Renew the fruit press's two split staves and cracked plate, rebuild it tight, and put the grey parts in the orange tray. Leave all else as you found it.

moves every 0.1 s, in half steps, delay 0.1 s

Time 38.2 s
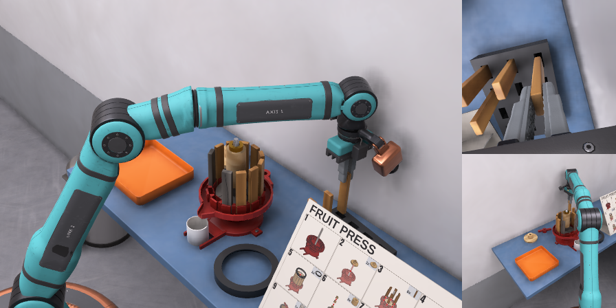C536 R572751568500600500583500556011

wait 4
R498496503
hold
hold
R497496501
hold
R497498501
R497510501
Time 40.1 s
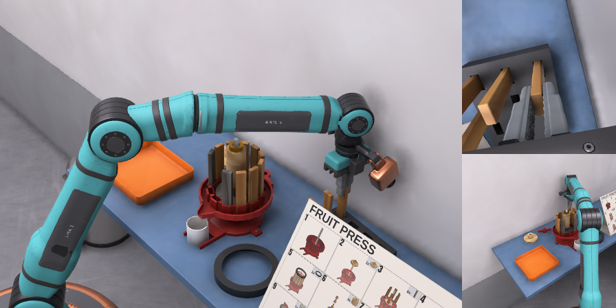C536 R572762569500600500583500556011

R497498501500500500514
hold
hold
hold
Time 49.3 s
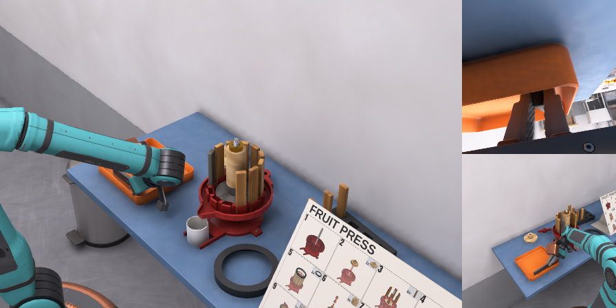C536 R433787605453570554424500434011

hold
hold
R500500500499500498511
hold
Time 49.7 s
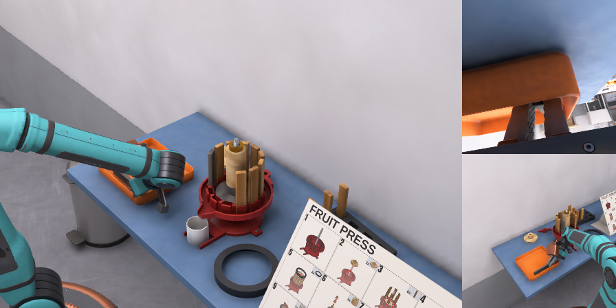C536 R433787605453570554424500435011

hold
R497498499
hold
hold
R497472499
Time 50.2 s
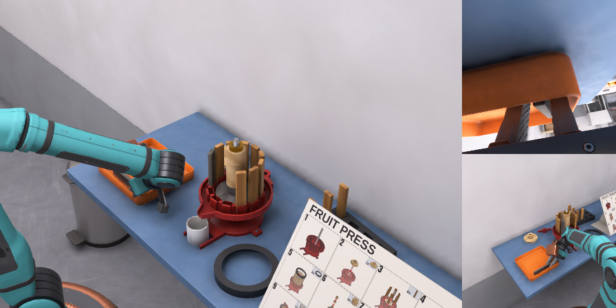C536 R433787605454571554424500435022

R500444500
R504414498496504497500
R513400495493510495500
R539388488485526490500
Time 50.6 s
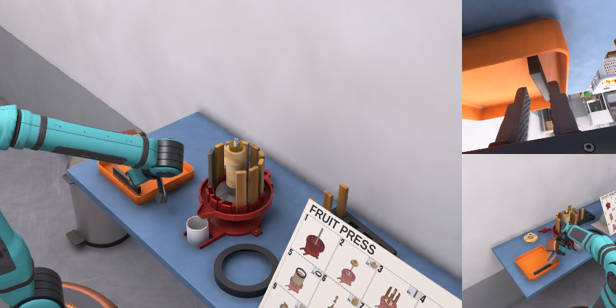C536 R434774605456573553423500437022

R564382480475542484503
R590386471464556480500
R603392463456566479500
R615400456448572482500
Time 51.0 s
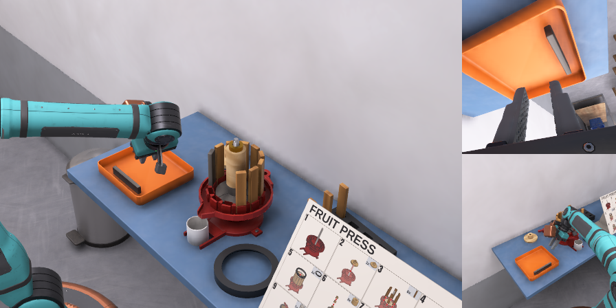C536 R449754600481587546407498464025

R620406453445576486500
R624414448445574494500
R624422447448570498500
R616438450455556502500
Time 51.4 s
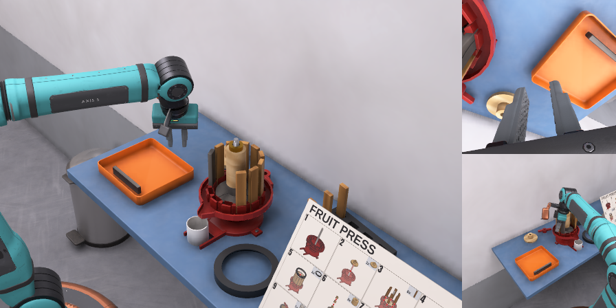C536 R471737591500598518401499511025

R604458457466544504500
R576488467478528503500
R550516478486516503500
R522540489
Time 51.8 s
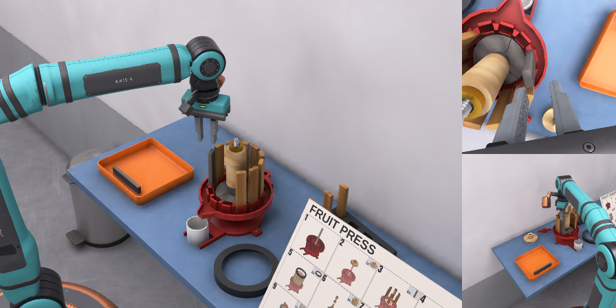C536 R487733584500600501405500532025

R509554495
R499552498
R498540501
R498522501
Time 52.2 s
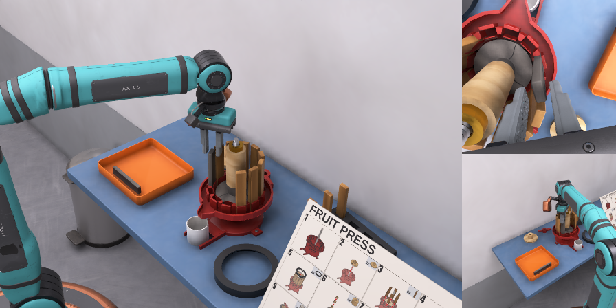C536 R488743584499600500406500533025

R498508501499500498475
hold
hold
hold
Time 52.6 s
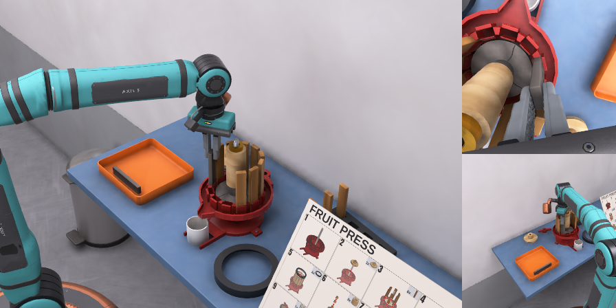C536 R488744584500600499406500533011

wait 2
R497470499
R497440499
R497406499
R500390500
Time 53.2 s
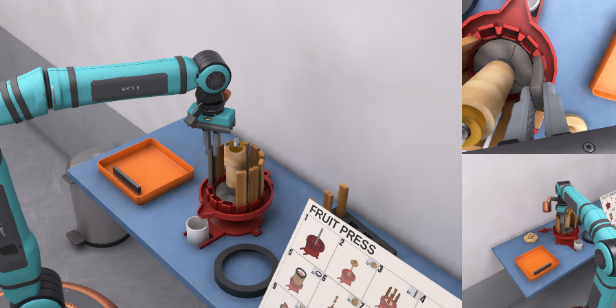C536 R488737584500600499406500533011

R500380500
R498380501
R496390501
R492408503503500501500
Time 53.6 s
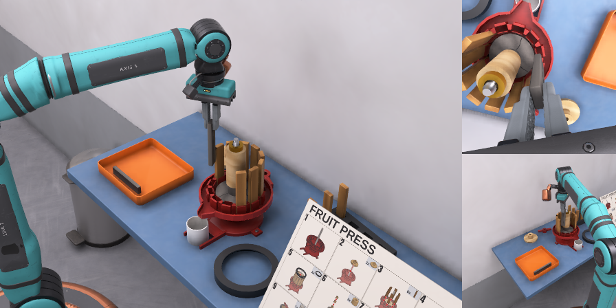C536 R488716584500600500406501533011

R477444512506494500500
R456480526509488497500
R427518547517476494500
R406548563527462494500
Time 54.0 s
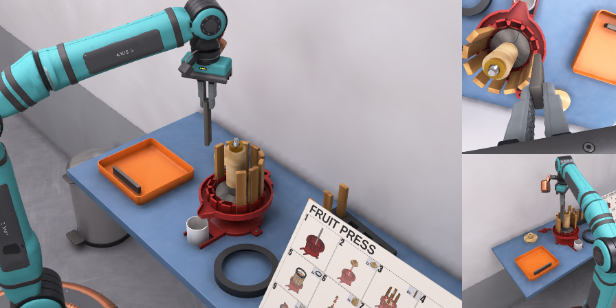C536 R483707587501600504404500528011

R392570573540448495500
R385582574548438499500
R383588576554430503500
R385592575557428510500
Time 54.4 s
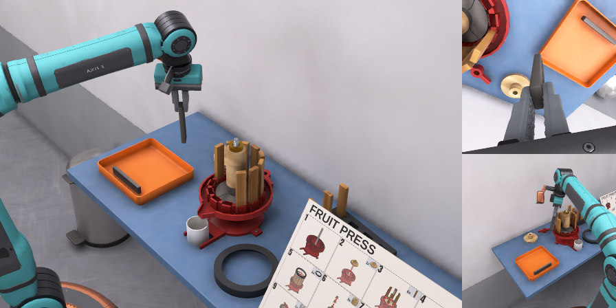C536 R464720600498596528400500494011

R384596572554428516500
R387600567550432520500
R395604558541440522500
R407602549533452520500
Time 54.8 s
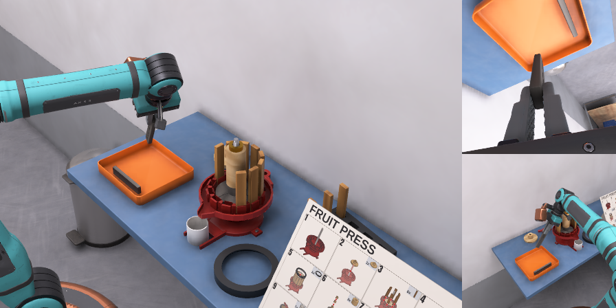C536 R443739614471581551413500451011

R434588533521468516500
R459570518511480509500
R482542506505490504500
R492518502
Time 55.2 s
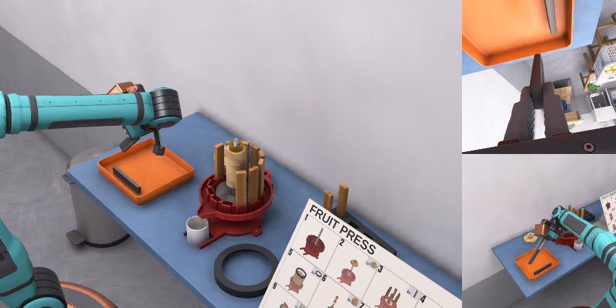C536 R432754619454571553424500435011

hold
hold
R499498498
R499502498
R501522497
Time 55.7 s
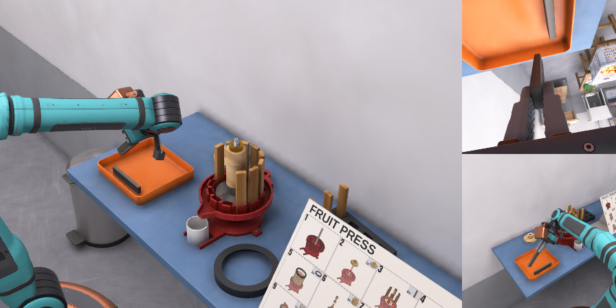C536 R431755620454571553425500434011

R501542497
R501554497503502501500
R500554496
R507548487500500500500
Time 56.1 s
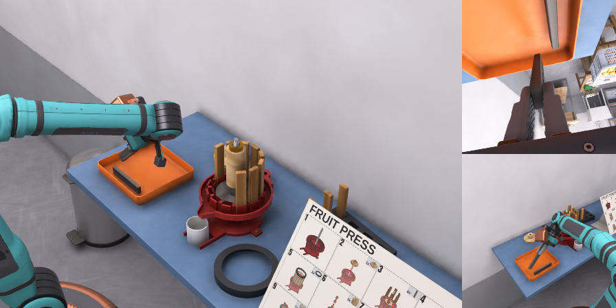C536 R432763619454570554424500435011

R516542478
R524542472
R525550469
R522556473
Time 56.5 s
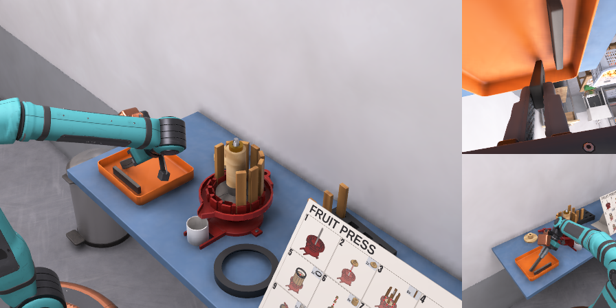C536 R435772615453570554424500435011

R519558475
R515556481
R511548486
R506538490
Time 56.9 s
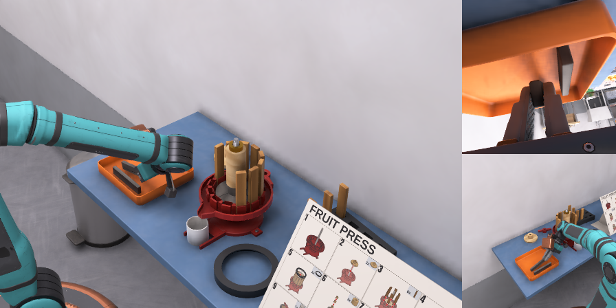C536 R438782611453570554424500435011

R504530494
R500518496
hold
hold
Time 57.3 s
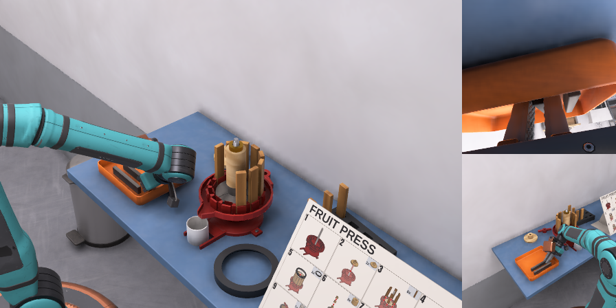C536 R439787610453570554424500435011

hold
R497500499499500498511
hold
hold
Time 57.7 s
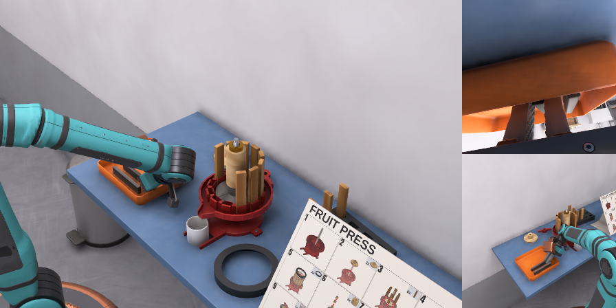C536 R439787610453570554424500435022

R500498500
hold
hold
hold
R497472499
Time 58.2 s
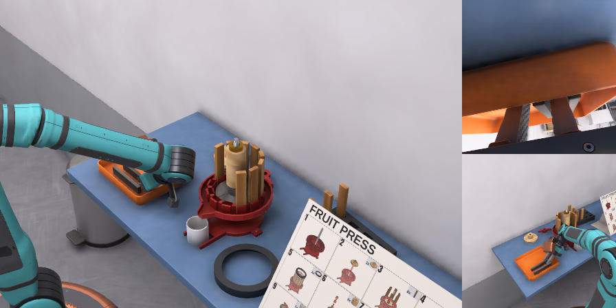C536 R439787610454570554424500435022

R499442498500502500500
R502410495500510500500
R510394488503522501500
R531384469506550503500
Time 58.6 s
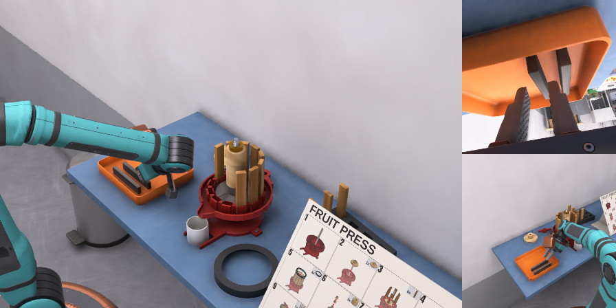C536 R440774609457570557420500439022

R553384448510576505540
R571394430513598505540
R581410422515610502533
R590426419517616498500
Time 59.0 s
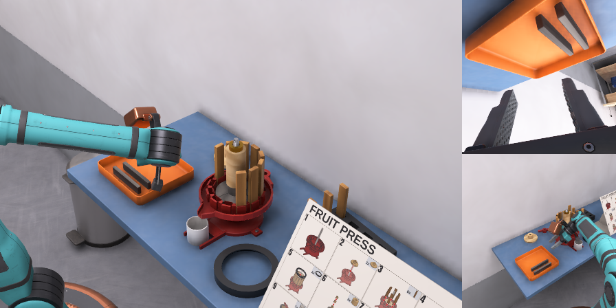C536 R452754598492564576400500490062

R596438413516616495500
R605446407515616492500
R614456402514614490500
R622470409512606490500
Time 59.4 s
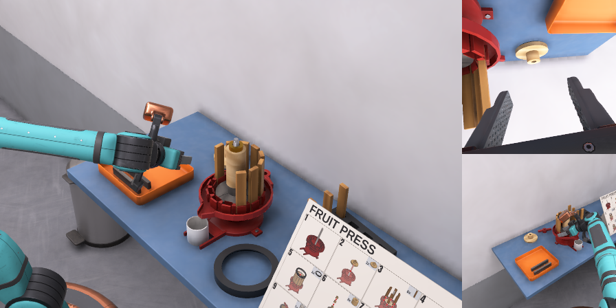C536 R471744582548557567419499559062

R626488424508592488500
R619510458505566490500
R607530493502542492500
R589540518501522494500
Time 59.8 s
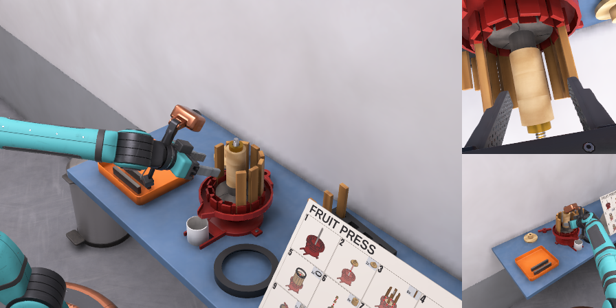C536 R492744573576551541453499588062

R573542526
R553534522
R536524517
R517512509
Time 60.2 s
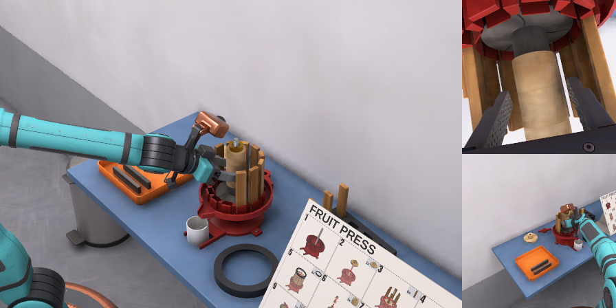C536 R504751577578550537457500590062

R505504503500500500460
R498500501500500500460
R497498500500500500460
R497498500500500500490
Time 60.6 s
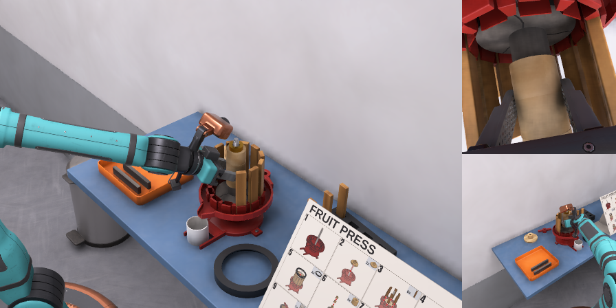C536 R505752578578550537457500590047

R497498500500500500490
R497498500500500500490
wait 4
R500472500
R500442500
R497408500
R497390500
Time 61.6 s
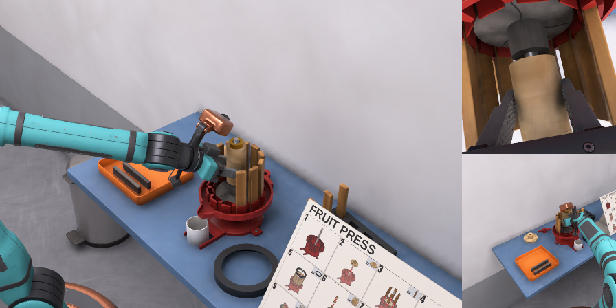C536 R505746578578550537457500590047

R497382500
R499380498
R499382498
R497390500
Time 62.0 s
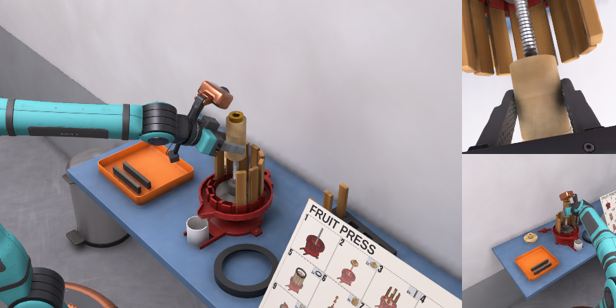C536 R505725578578551537457500590047

R486416501502498499500
R468446502502494499500
R438490503502486499500
R410526504499480498500
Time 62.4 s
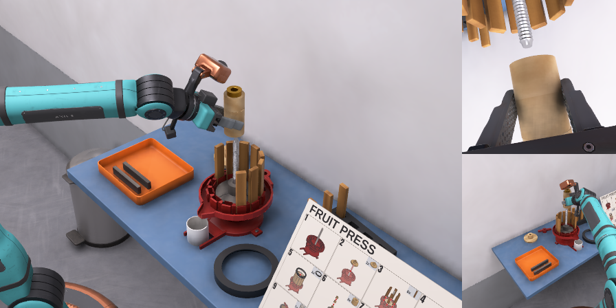C536 R501711578577550539455500589047

R392564508500470500500
R386590510500462500500
R391610511501454502500
R399620511501450502500
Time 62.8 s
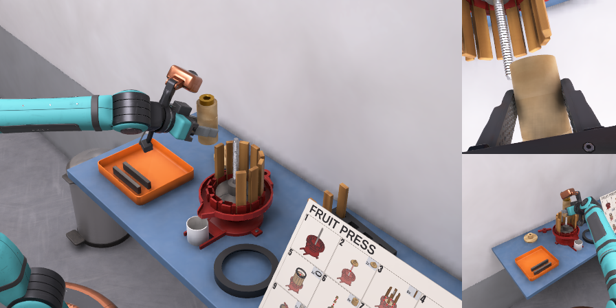C536 R482724580568550553438500579047

R410630509501448502500
R420636509500448500500
R434642507500450502500
R446644505500454502500
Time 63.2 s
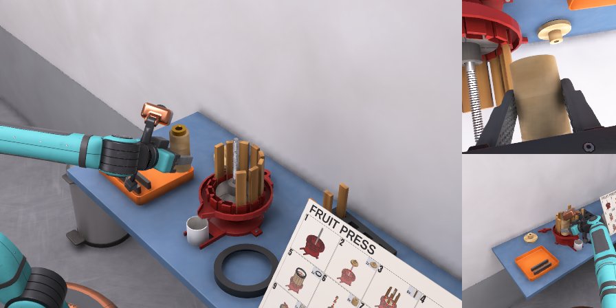C536 R466748582548549572417501555047

R462640504500464502500
R476630503500472502500
R486600502498482502500
R494570500
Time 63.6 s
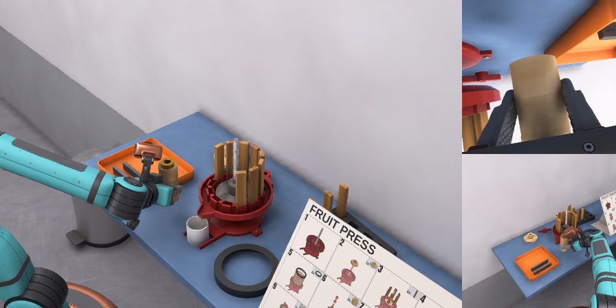C536 R459773583531549581407500536047

R496544498
R498530498
R498516498
hold
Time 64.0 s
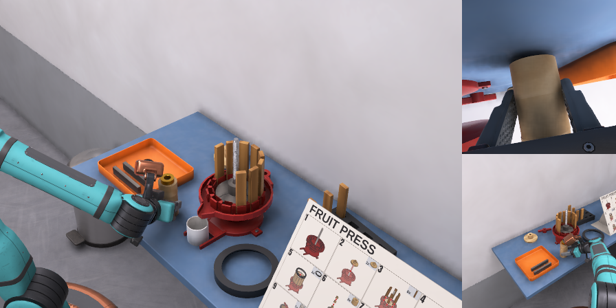C536 R459782583529550581406500534047

hold
R498500500500500500516
hold
hold
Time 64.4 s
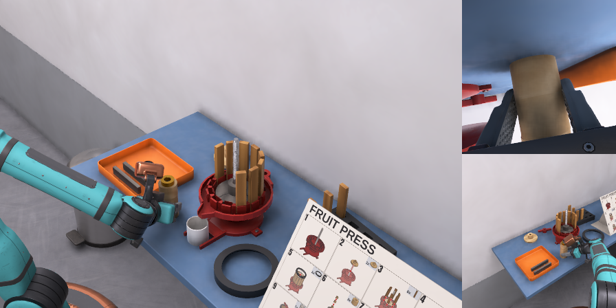C536 R459782583529550581406500534063

hold
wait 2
R490484477
R483470454
R479458439
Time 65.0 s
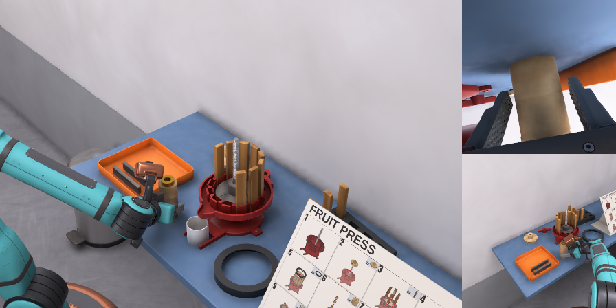C536 R458781580529550581406500533063

R485452440500504500500
R504434446502518500500
R531414457504532498494
R568400471504554496500
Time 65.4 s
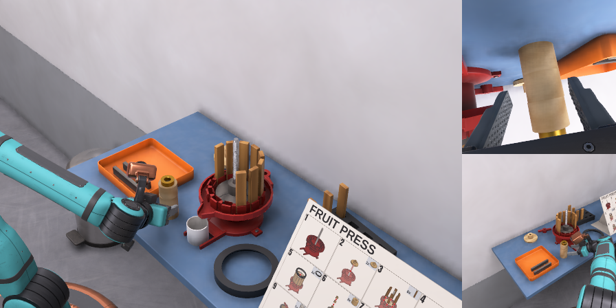C536 R457771570534550580408500540063

R598402486506568496500
R612426500508572493500
R614454511507568493500
R615486522506562492500
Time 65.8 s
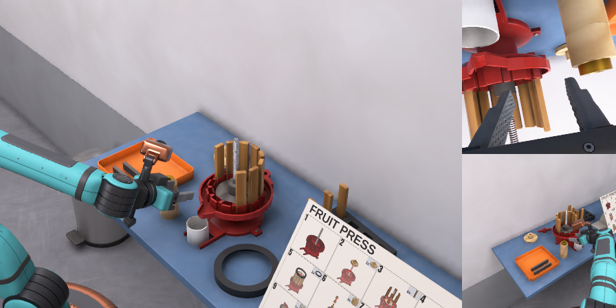C536 R475756568564546562431499572057

R619512531503552492500
R613530538502538495500
R593536538
R568532533
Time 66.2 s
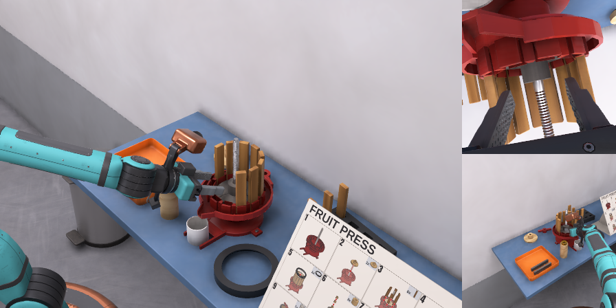C536 R496758574581543541455500589057

R545524524
R528514514
R512504506
R504500502502502499460
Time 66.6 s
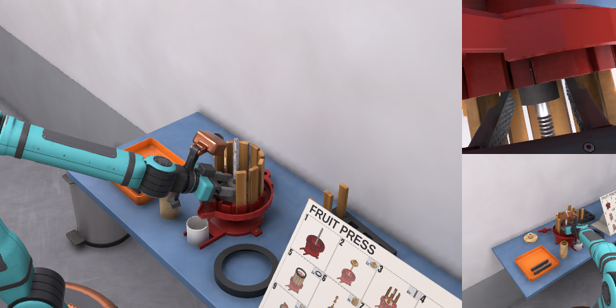C536 R504763578581543539456500590057

R498498501502500499460
R497498500500500500460
R497498500500500500490
R499498498500500500490
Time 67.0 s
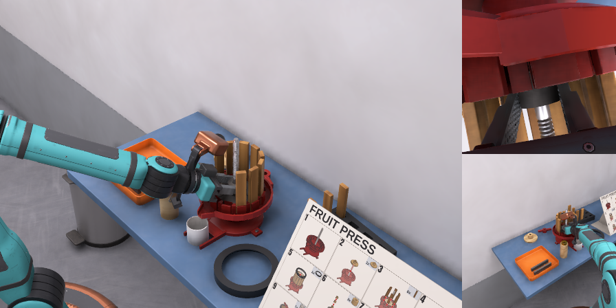C536 R504763578582542539457500590040

R500498500500500500490
hold
hold
hold
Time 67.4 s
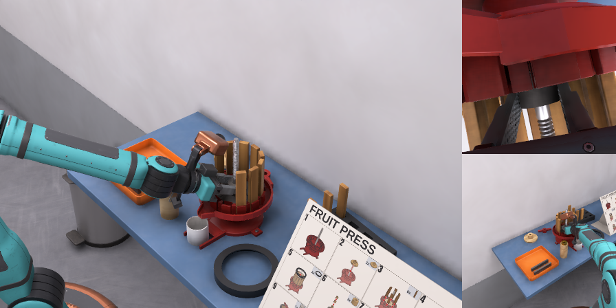C536 R505763578582542539457500590040

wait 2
R497470500
R497442500
R497408500
R499392498
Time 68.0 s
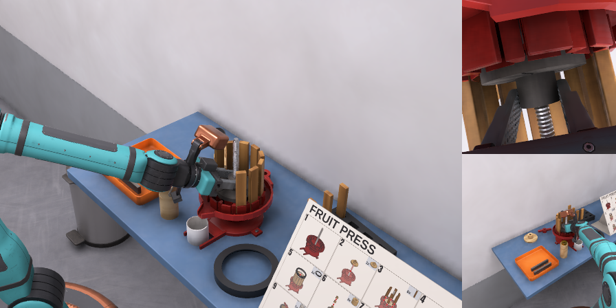C536 R505754578581543539457500590040

R499380498
R497378500
R497378500
R499380498
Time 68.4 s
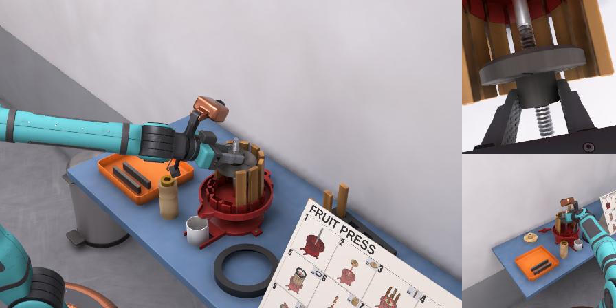C536 R505732578581543539457500590040

R499380498
R496386501
R486408508502502499500
R473438521502504499500
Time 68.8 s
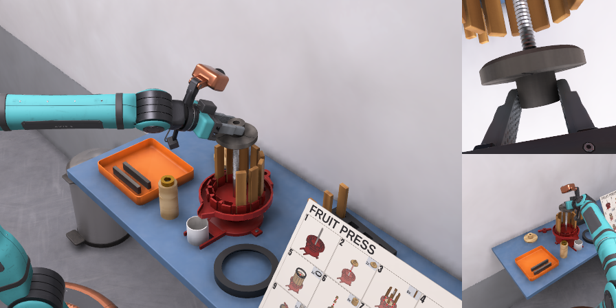C536 R504712578582543539457500590040

R453476541500508497500
R439506555500512497500
R434526561500514500500
R437534556501516502500
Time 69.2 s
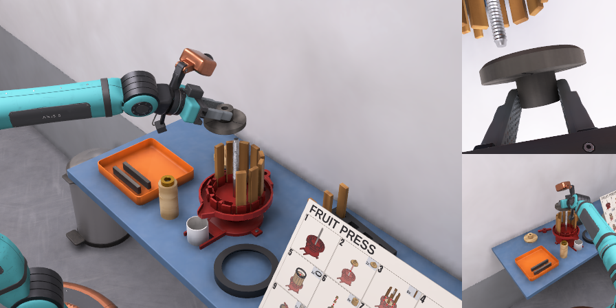C536 R494712587585542533464500593040

R445538549501516501500
R449538545500516500500
R449542545500516500500
R447544546500520500500
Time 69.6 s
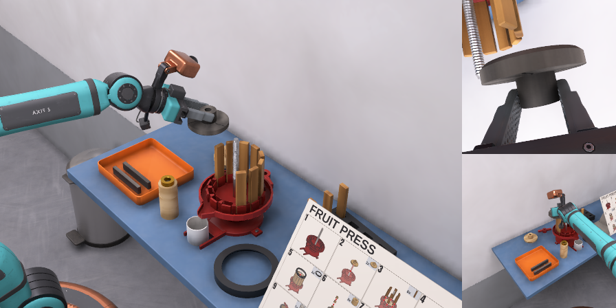C536 R485719596587543524474500596040

R444550547500522500500
R443554549501524498500
R443556549501524498500
R442560552500526500500
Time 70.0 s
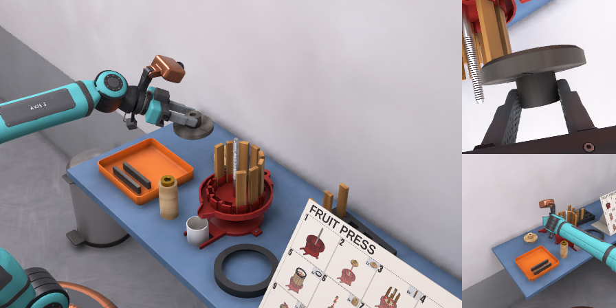C536 R474729605590542511488500599040

R440564554500526500500
R436570555502528501500
R431578558502528501500
R425590565499530502500
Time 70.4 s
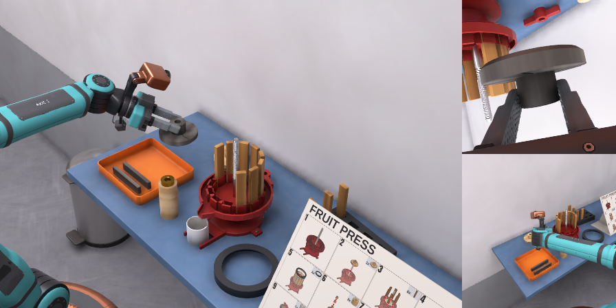C536 R463742615591542496505499600040

R421602568499530502500
R424610567499526502500
R435604554499520502500
R456586535499514502500
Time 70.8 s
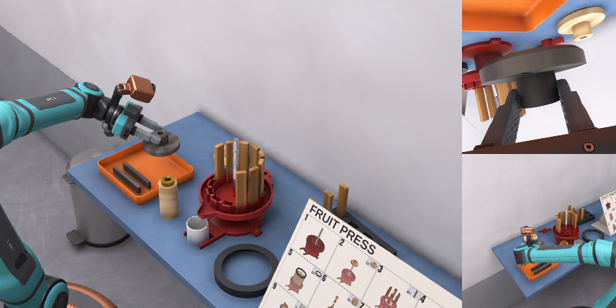C536 R449761627589541481521499598040

R477562517
R491534504
R496512499500502502500
R499500498
